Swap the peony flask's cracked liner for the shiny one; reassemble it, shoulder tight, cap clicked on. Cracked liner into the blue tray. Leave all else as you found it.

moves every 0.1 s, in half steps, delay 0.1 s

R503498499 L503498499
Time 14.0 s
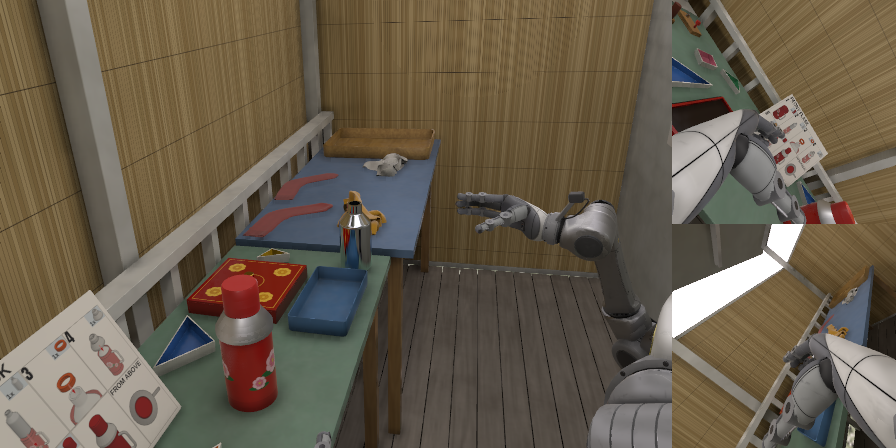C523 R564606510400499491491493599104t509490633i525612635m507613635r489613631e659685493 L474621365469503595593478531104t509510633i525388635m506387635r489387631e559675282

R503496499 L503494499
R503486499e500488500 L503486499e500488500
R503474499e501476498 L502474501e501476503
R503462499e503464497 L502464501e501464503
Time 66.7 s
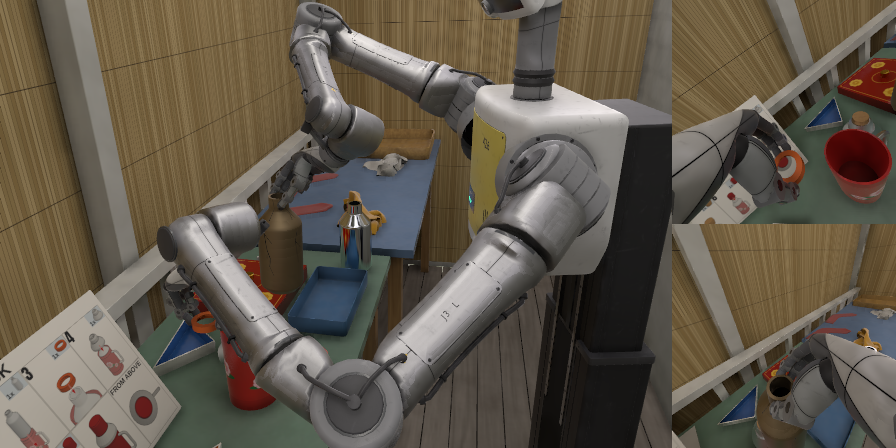C523 R466596514438578486479501598034t514524634i526574635m507575635r489547561e487518565 L434629454505599509590499457045t513482634i526421635m507421635r489453560e500609371

R548528584501544498500t503534488e518458479 Lt498487498
R547532581501544498500t503534488e511476487 Lt498487498
R545534580501544496500t503534488e500508506 Lt498487498
R544542578501544496500t503534488e490536524 Lt498487498
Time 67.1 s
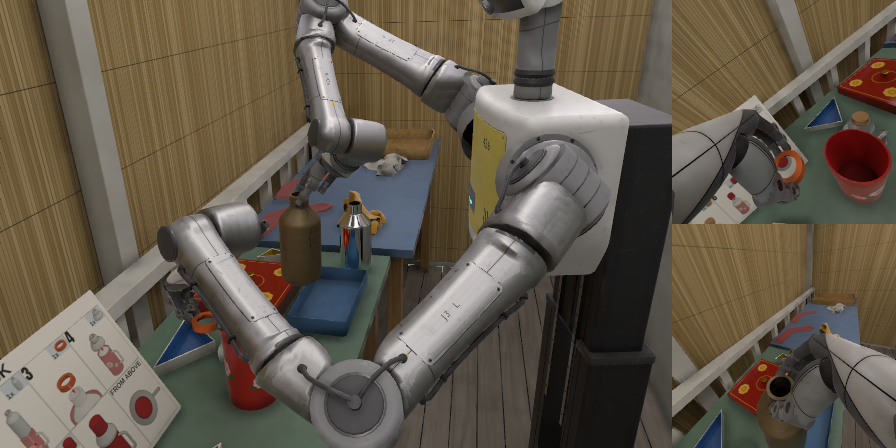C523 R476603534438578508513501599034t514524634i526574635m507575635r489547561e490511563 L434629454505599509590499457045t513482634i526421635m507421635r489453560e500609371

R542550575501544498500t503534488e485552533 L501498503t498487498m501506499
R535560565503542499500t503534488e478562527 Lt498487498
R529566552503540499500t503534488e477566520 Lt498487498
R520560530500530500500t503534488e479558512 Lt498487498
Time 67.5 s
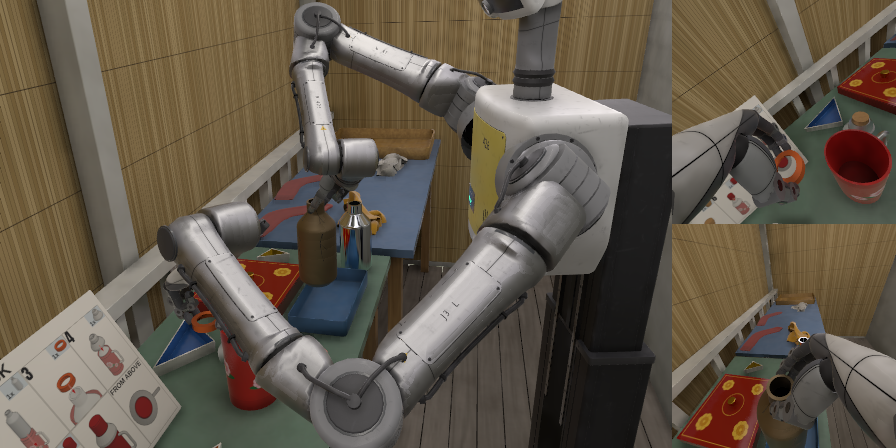C523 R483616548443578527542500591034t514524634i526574635m507575635r489547561e486523568 L434629454505599509590499457045t513482634i526421635m508421636r489453560e500609371

R511548512500518500500t503534488e482546503 Lt498487498
R506528502t503534488e489528496 Lt498487498m499506498
R504512499500502500500t503534488e494512498 Lt498487498
Rt503534488 Lt498487498
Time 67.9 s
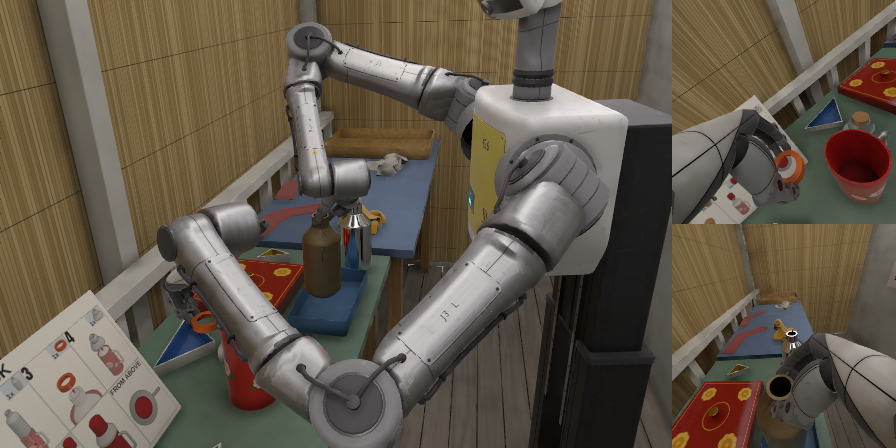C523 R484623550446578531550500587034t514524634i526574635m507575635r489547561e483530568 L434629454505599509590499457045t513482634i526421635m507421635r489453560e500609371

Rt503534488 Lt498487498
Rt503534488 Lt498487498
Rt503534488 Lt498487498
Rt503534488 Lt498487498
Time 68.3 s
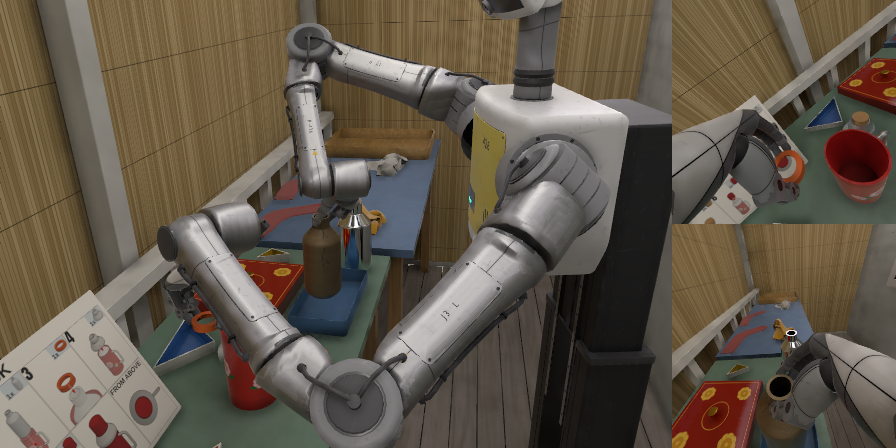C523 R484623550446578531550500587034t514524634i526574635m507575635r489547561e483530568 L434629454505599509590499457045t513482634i526421635m507421635r489453560e500609371

Rt503534488 Lt498487498
Rt503534488 Lt498487498
R503498499t503534488 Lt498487498
Rt503534488 Lt498487498
Rt503534488 Lt498487498
Rt503534488 Lt498487498
Rt503534488 Lt498487498
R504510501499500497500t503534488 Lt498487498
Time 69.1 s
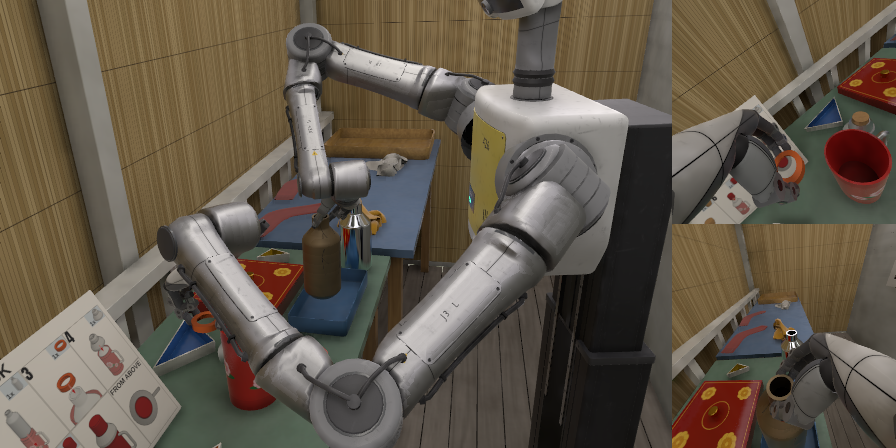C523 R484623550446578531550500587034t514524634i526574635m507575635r489547561e483530568 L434629454505599509590499457045t513482634i526421635m507421635r489453560e500609371

R501534503497500495500t503534488 Lt498487498
R499552502t503534488 Lt498487498
R499558502499500497500t503534488 Lt498487498
R502550501t503534488 Lt498487498
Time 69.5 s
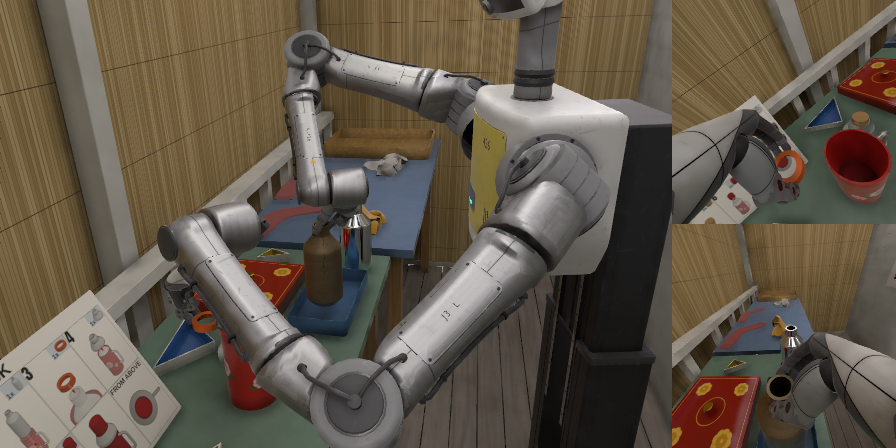C523 R484630550448580530550500587034t514524634i526574635m507575635r489547561e482535567 L434629454505599509590499457045t513482634i526421635m507421635r489453560e500609371

R504536499t503534488 Lt498487498
R504522499t503534488 Lt498487498
Rt503534488 Lt498487498
Rt503534488 Lt498487498
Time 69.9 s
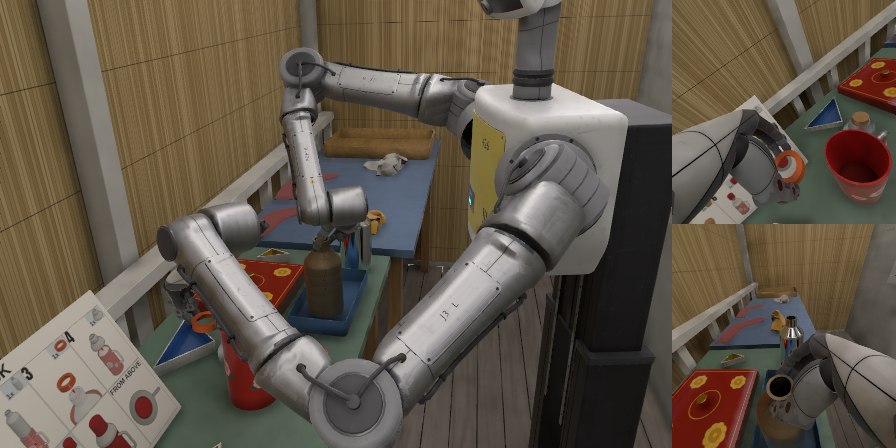C523 R483639550448580530550500587034t514524634i526574635m507575635r489547561e479543566 L434629454505599509590499457045t513482634i526421635m507421635r489453560e500609371

Rt503534488 Lt498487498
Rt503534488 Lt498487498
R502500501t501520495i499490497m500491497 Lt498487498
Rt500502500i500499500m500499500 Lt498487498
Rt500499500i500501500m500501500 Lt498487498
Lt498487498
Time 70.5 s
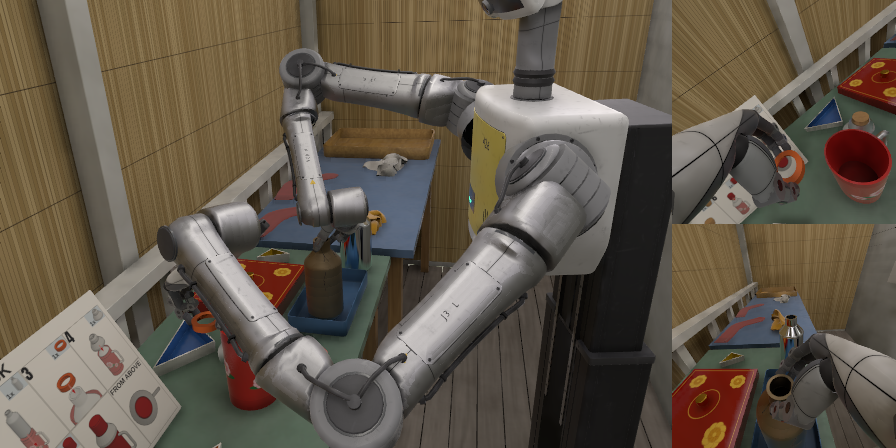C523 R484639550448580530550500587036t514523634i526575635m507576635r489547561e479543566 L434629454505599509590499457045t513482634i526421635m507421635r489453560e500609371

R500500500500502500500i500501500 Lt498487498
R502500501500500500500t500499500m500501500 Lt498487498
R502488501t499496500i499504500m500504500 Lt498487498
R502468501t499493500i499509500m500508500r500498505 Lt498487498
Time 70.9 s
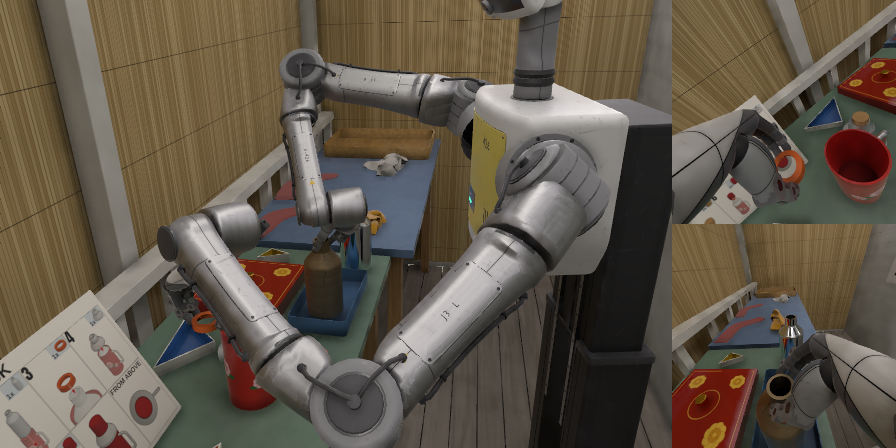C523 R484639550448580530550500587040t514521634i526577636m507578635r489547561e479542566 L434629454505599509590499457045t513482634i526421635m507421635r489453560e500609371

R504456506t499492500i500510500m500510500r500499506 Lt498487498
R513458519500502500500t499492500i500510500m500510500r500499506e517460518 Lt498487498
R522468541500504500500t499492500i500509500m500510500r500499505 Lt498487498
R530478567500506500500t499494500m500506500r500498504 Lt498487498
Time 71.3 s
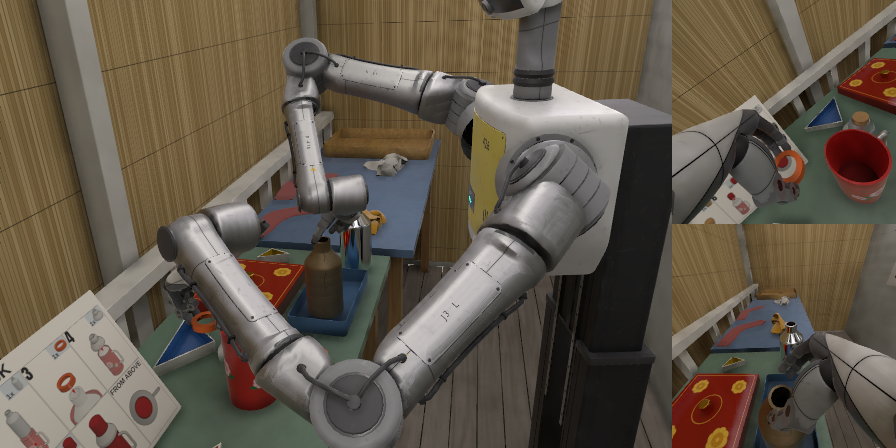C523 R484632552448580530550500587059t512513634i526588636m507589635r489545566e482536569 L434629454505599509590499457045t513482634i526421635m507421635r489453560e500609371

R538488587500506500500r500499503 Lt498487498
R543494597500508500500 Lt498487498
R545498597501508498500 Lt498487498
R545500597501508498500e568482588 Lt498487498
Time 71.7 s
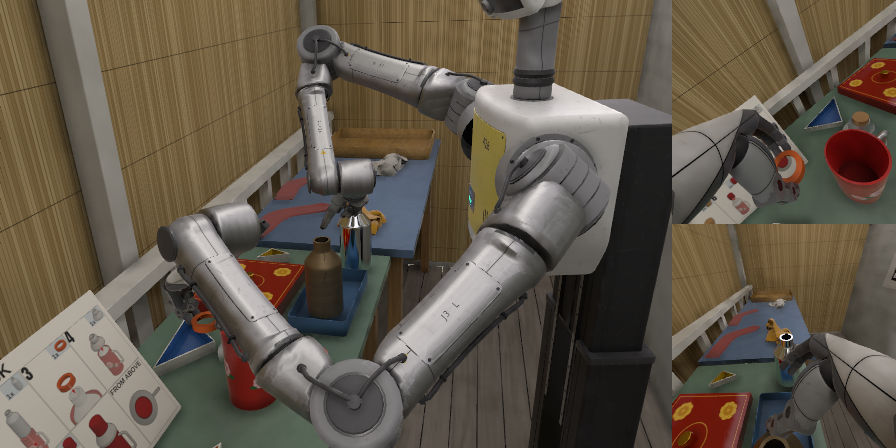C523 R491629568450580532554500584071t511507634i526594636m507594635r489544571e491532585 L434629454505599509590499457045t513482634i526421635m507421635r489453560e500609371

R545500597501508498500 Lt498487498
R545500597500508500500e598498598 Lt498487498
R545502597500508500500e620514608 Lt498487498
R545504597501508498500e635518602 Lt498487498
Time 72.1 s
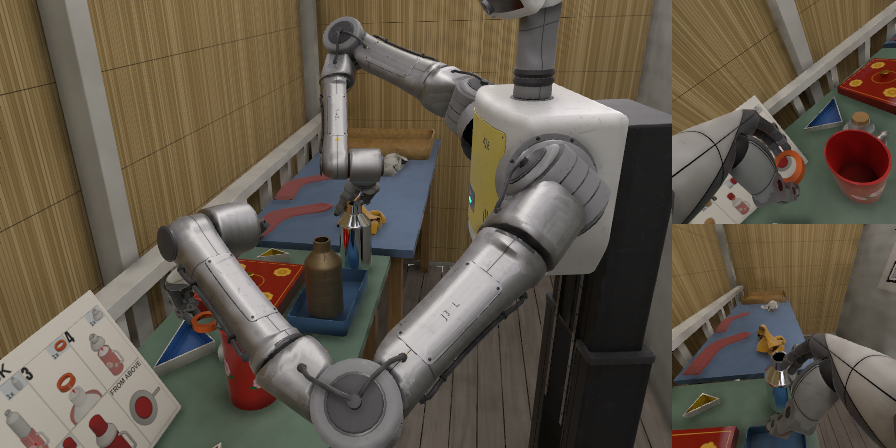C523 R501629591453581533558501581071t511507634i526594636m507594635r489544571e515530611 L434629454505599509590499457045t513482634i526421635m507421635r489453560e500609371

R542504588501506498500e633518582 Lt498487498
R532502568502506501500e607520557 Lt498487498
R521498545e573516533 Lt498487498
R511498523502502501500e540510518 Lt498487498
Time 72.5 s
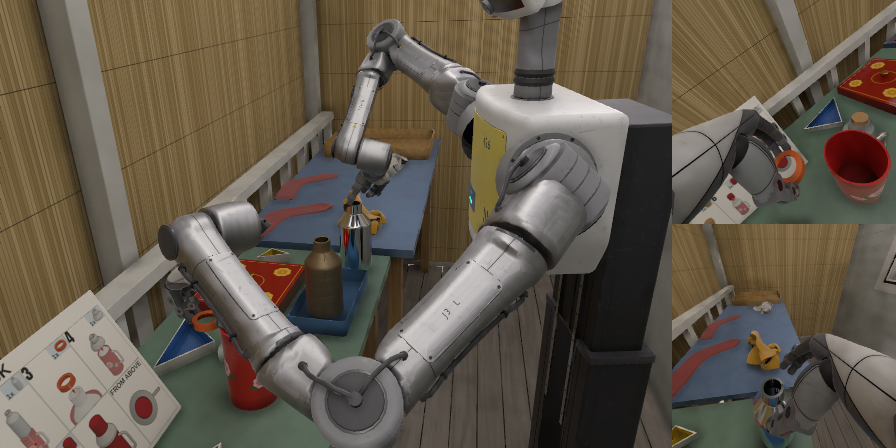C523 R509630608455582535562500579071t511507634i526594636m507594635r489544571e539533624 L434629454505599509590499457045t513482634i526421635m507421635r489453560e500609371

R506498508e516506508 Lt498487498
Re502506501 Lt498487498
Lt498487498
Lt497487498
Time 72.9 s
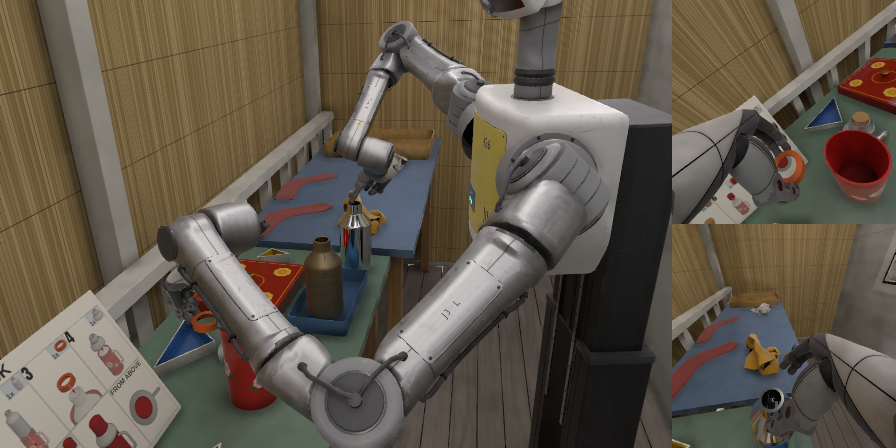C523 R510630611455582536562500578071t511507634i526594636m507594635r489544571e542534626 L434629454505599509590499457045t513482634i526421635m507421635r489453560e500609371

Lt497487498
Lt497487498
Lt497487498
R501496496 Lt497487498
Lt497487498
Lt497487498
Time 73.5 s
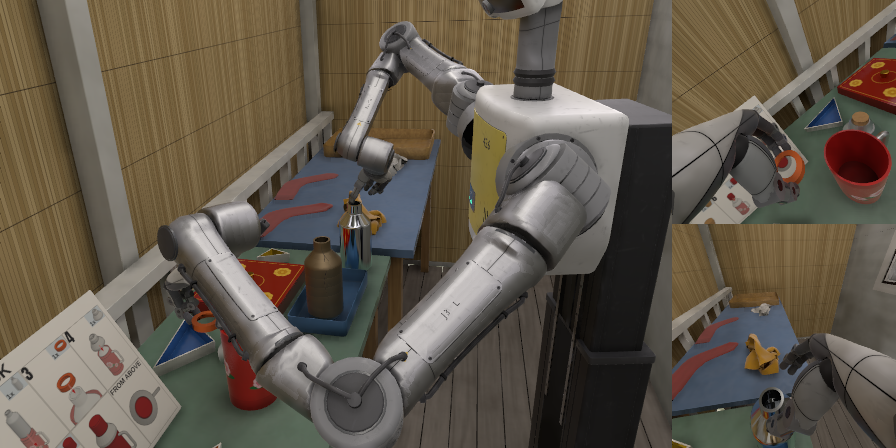C523 R510630610455582536562500578071t511507634i526594636m507594635r489544571e542534626 L434629454505599509590499457045t513482634i526421635m507421635r489453560e500609371

Lt497487498
Lt497487498
R501500498t500502500m500499500 Lt497487498
R492516504t501505500i500496500m500495500 Lt497487498
R482534509t501505500 Lt497487498
R483542507t501505500i500496500m500495500 Lt497487498
R491540503t501504500i500496500m500495500 Lt497487498
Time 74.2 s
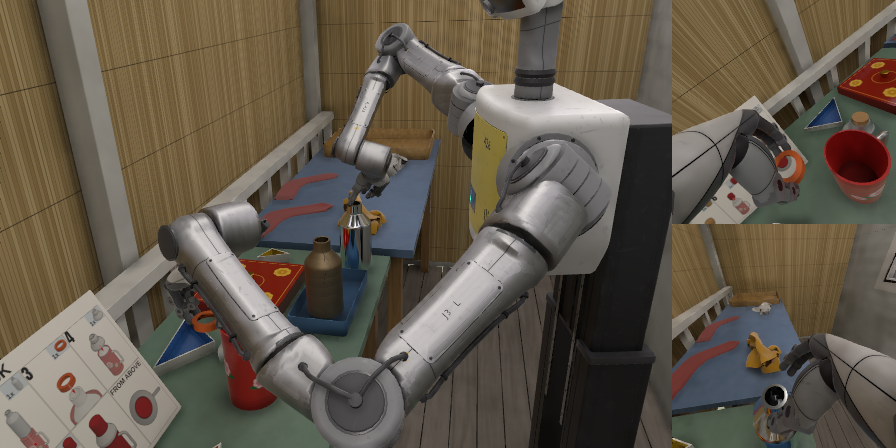C523 R507635612455582536562500578062t512512634i525590636m507590635r489544571e536537624 L434629454505599509590499457045t513482634i526421635m507421635r489453560e500609371

R500524500t501504500i500496500m500495500 Lt497487498
Rt501504500i500495500m500495500 Lt497487498
Rt501504500i500495500m500495500 Lt497487498
Rt501504500i500495500m500495500 Lt497487498
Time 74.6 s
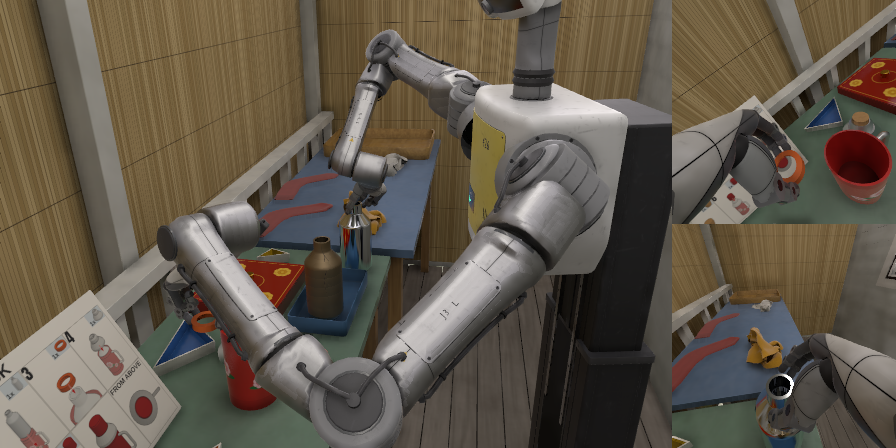C523 R506640612455582536562500578051t513517634i525585636m507584635r489544571e534539624 L434629454505599509590499457045t513482634i526421635m507421635r489453560e500609371

R501498498t501504500i500494500m500495500 Lt497487498
Rt501503500i500494500m500495500 Lt497487498
Rt501503501i500494500m500495500 Lt497487498
R503498499t501503501i500494500m500495500 Lt497487498
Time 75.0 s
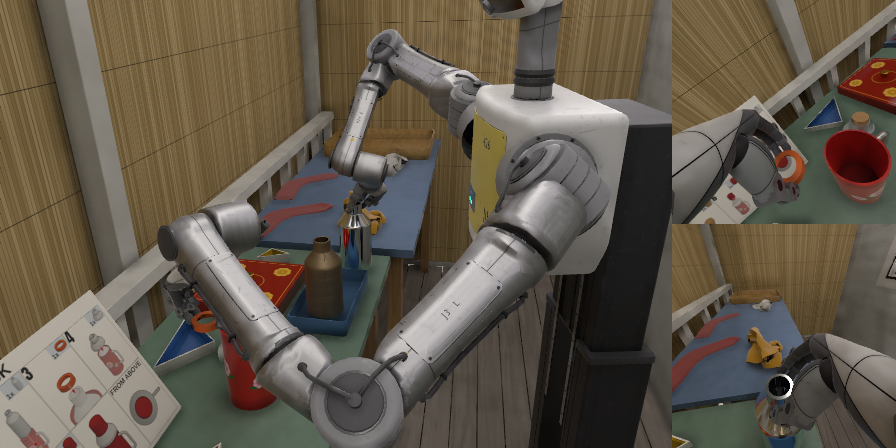C523 R506640612455582536562500578040t514521634i525578636m507577636r489544571e534539624 L434629454505599509590499457045t513482634i526421635m507421635r489453560e500609371

Rt500504499i500497499m500498499 Lt497487498
Rt501518496i499492498m500493497r500500498 Lt497487498
Rt503531491i498486496m499487495r500500497 Lt497487498
Rt503535489i498482495m499484494r500500497 Lt497487498
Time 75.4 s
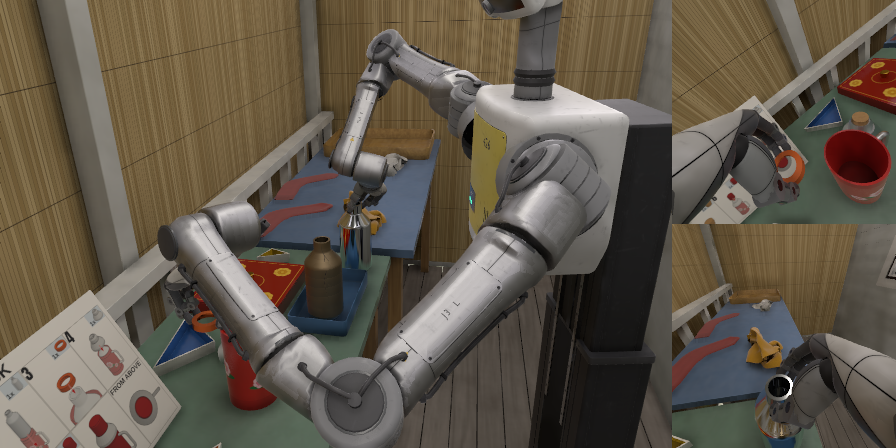C523 R506640612455582536562500578036t514524634i526575636m507575635r489544569e534539624 L434629454505599509590499457045t513482634i526421635m507421635r489453560e500609371

Rt503533489r500500497 Lt497487498
Rt503534488i498480494m500482493r500500497 Lt497487498
R503494499t503534489m500482494r500500497 Lt497487498
R503474499t503534489r500501497 Lt497487498
R503450497t503534488r500501497 Lt497487498
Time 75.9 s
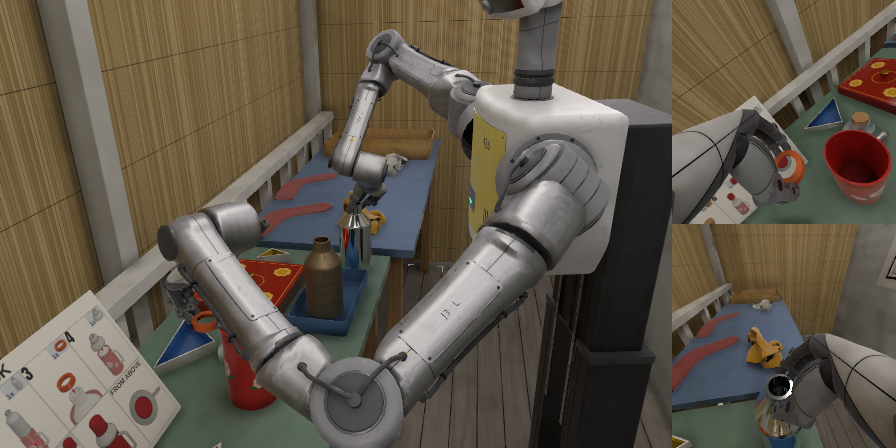C523 R506639612455582536562500578034t514524634i527575635m507575635r489544565e535538624 L434629454505599509590499457045t513482634i526421635m507421635r489453560e500609371

R500422494500498500500t503535488r500501497 Lt497487498
R499400489502496501500t503535488 Lt497487498
R494392479502494501500t503535488r500501498e563466506 Lt497487498
R489394469502492501500t503535488e542472499 Lt497487498
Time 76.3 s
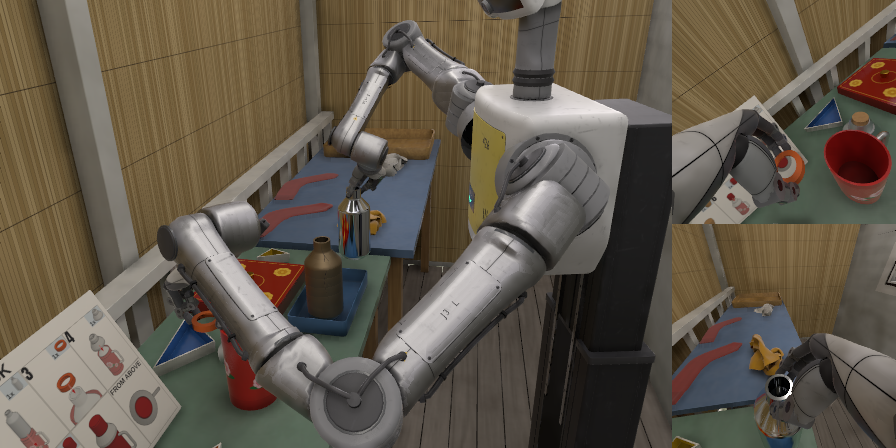C523 R506622611454582535560500580034t514524634i527574635m507574635r489545561e550531627 L434629454505599509590499457045t513482634i526421635m507421635r489453560e500609371

R481400456502490501500t503535488r500501499e513474494 Lt497487498
R476406446501490503500t503535488e484470484 Lt497487498
R472414434501490503500t504535488e455462477 Lt497487498
R468422426502490501500t504535488 Lt497487498
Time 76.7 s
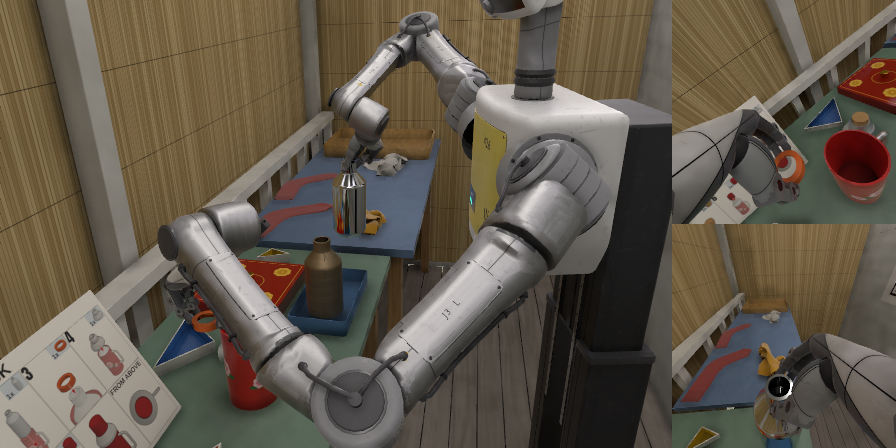C523 R501602601452582531555500584034t514524634i527574635m507574635r489546560e550525625 L434629454505599509590499457045t513482634i526421635m507421635r489453560e500609371

R465432416500488500500t504535488 Lt497487498
R462442411500486500500t504535488e413444444 Lt497487498
R462450407500482500500t504535488e414426423 Lt497487498
R460456404500482500500t504535488e420418412 Lt497487498
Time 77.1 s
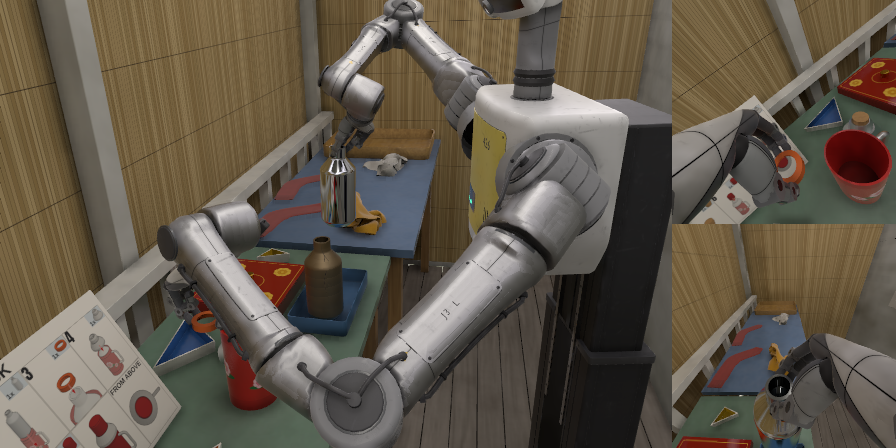C523 R494589584450582527547500588034t514524634i527574635m507574635r489546560e534513613 L434629454505599509590499457045t513482634i526421635m507421635r489453560e500609371

R459460402499480502500t504535488i496481494e429430411 Lt497487498
R459466402499478502500t504535488e438436408 Lt497487498
R460474400500476500500t504535488e443444407 Lt497487498m501505499
R458478399500474500500t504535488e447458413 Lt497487498
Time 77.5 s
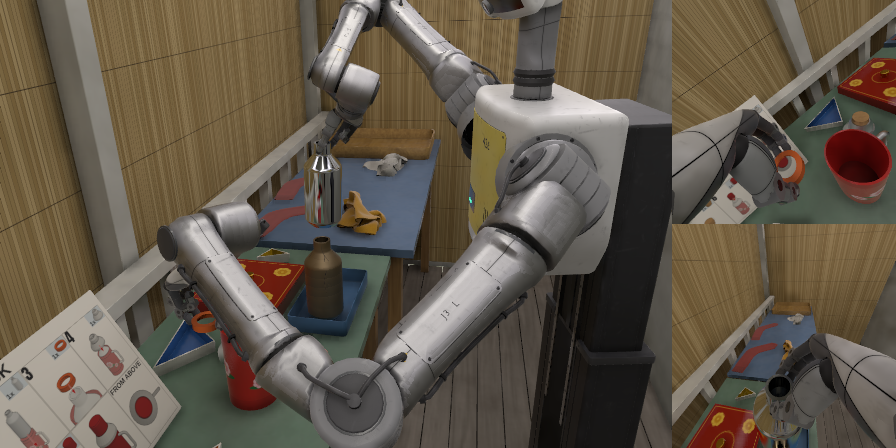C523 R485582563446582520534500594034t514524634i526575635m507574635r489546560e521498594 L434629454505599509590499457045t513482634i526421635m507421635r489453560e500609371

R458484399498472499500t504535488e451474420 Lt497487498
R457486401497468501500t504535488e457482427 Lt497487498
R457490401497466501500t504535488e460488430 Lt497487498
R458494399499466502500t504535488e460492432 Lt497487498
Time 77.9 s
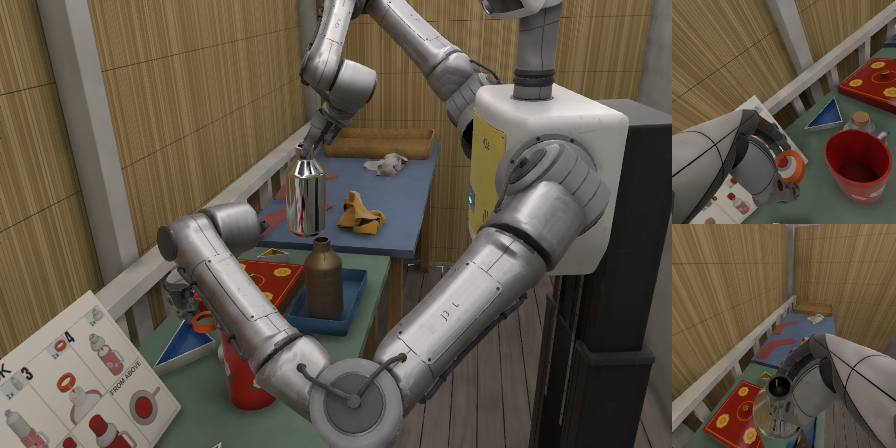C523 R477579545444582510517499599034t514524634i526575635m507574635r489546560e513494582 L434629454505599509590499457045t513482634i526421635m508420636r489453560e500609371

R458498399497464501500t504535488e465496434 Lt497487498m499506498
R455500401497462501500t504535488 Lt497487498
R455502401497460501500t504535488 Lt497487498
R455506401499458502500t504535488 Lt497487498
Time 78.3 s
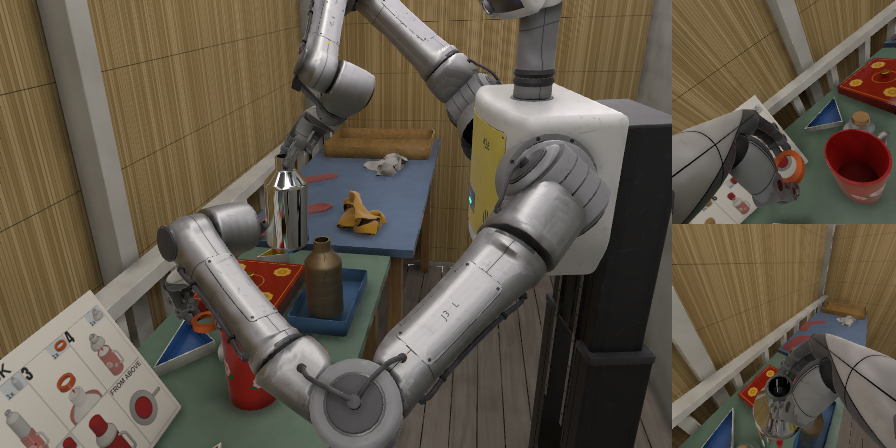C523 R466578521443582494488499599034t514524634i526575635m507574635r489546560e505493565 L434629454505599509590499457045t513482634i526421635m507421635r489453560e500609371

R457510403499456502500t504535488 Lt497487498
R457514403497454501500t504535488 Lt497487498
R457518403497454501500t504535488 Lt497487498
R456522405497454501500t504535488 Lt497487498
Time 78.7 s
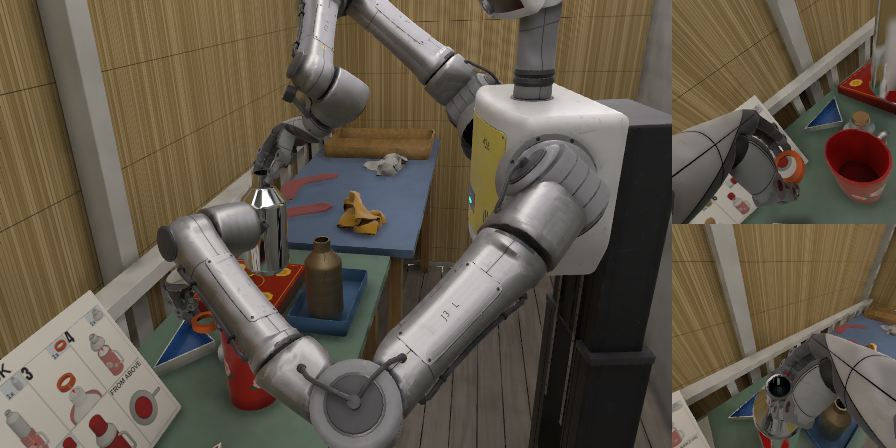C523 R458580502447582479462499593034t514524634i526575635m507574635r489546560e500495558 L434629454505599509590499457045t513482634i526421635m507421635r489453560e500609371

R458528410497454501500t504535488 Lt497487498
R462532420497456501500t504535488 Lt497487498
R473536442497466501500t504535488 Lt497487498
R487536468497480501500t504535488 Lt497487498
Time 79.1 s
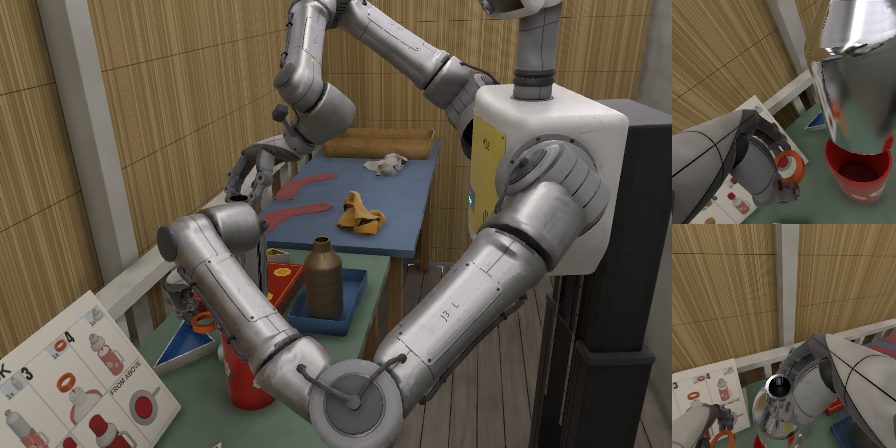C523 R448587481458582462433499574034t514524634i526575635m507574635r489546560e493502552 L434629454505599509590499457045t513482634i526421635m507421635r489453560e500609371

R497524489497490501500t504535488 Lt497487498
R501512496497494501500t504535488 Lt497487498
Rt504535488 Lt497487498
Rt504535488 Lt497487498
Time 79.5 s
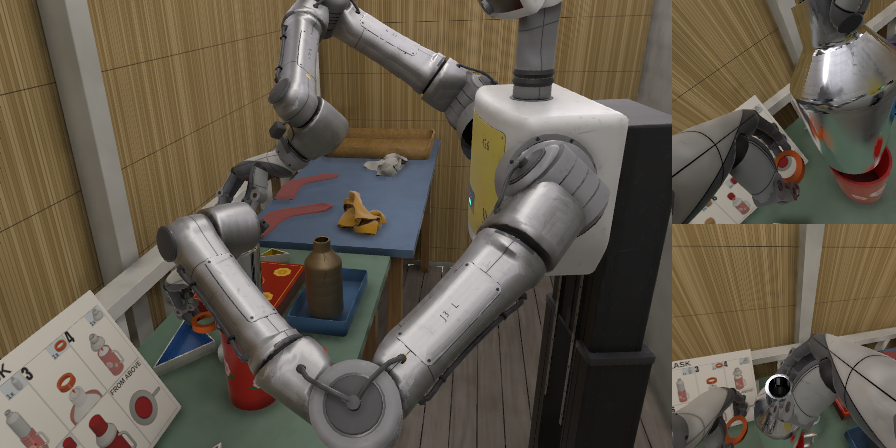C523 R447592478460582458427500569034t514524634i526575635m507574635r489546560e491505551 L434629454505599509590499457045t513482634i526421635m507421635r489453560e500609371

Rt503535488 Lt497487498
Rt503535488 Lt497487498
Rt503535488 Lt497487498
Rt503535488 Lt497487498
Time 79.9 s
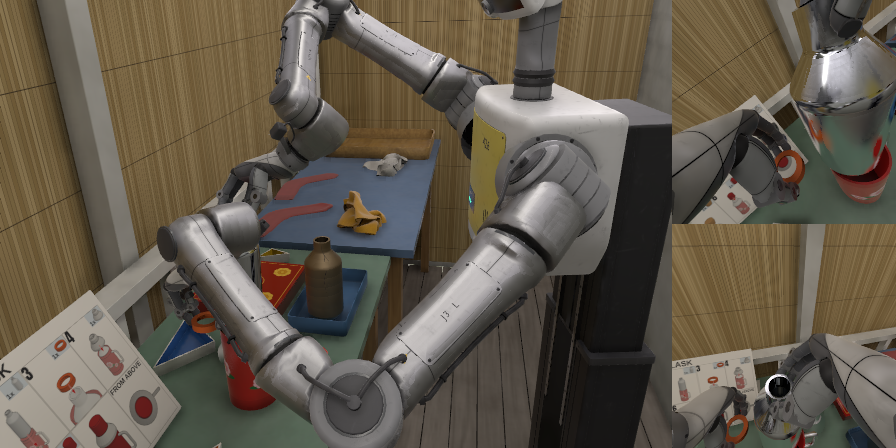C523 R447592478460582458427500569034t514524634i526575635m507574635r489546560e491505551 L434629454505599509590499457045t513482634i526421635m507421635r489453560e500609371

R503498503t503535488 Lt497487498
R504498506t503535488 Lt497487498
Rt503535488 Lt497487498
Rt503535488 Lt497487498
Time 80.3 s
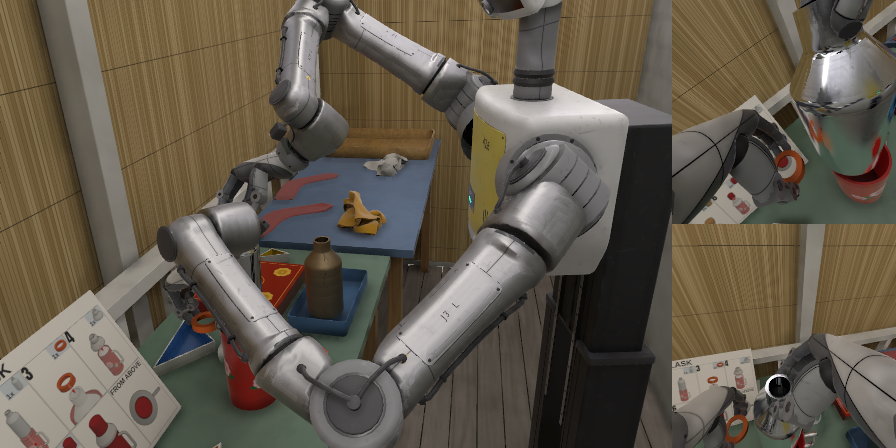C523 R447592478460582458427500569034t514524634i526575635m507574635r489546560e491505552 L434629454505599509590499457045t513482634i526421635m507421635r489453560e500609371

Rt503535488 Lt497487498
Rt503535488 Lt497487498
R504504501501500498500t503535488 Lt497487498
R503516503504500493500t503535488 Lt497487498
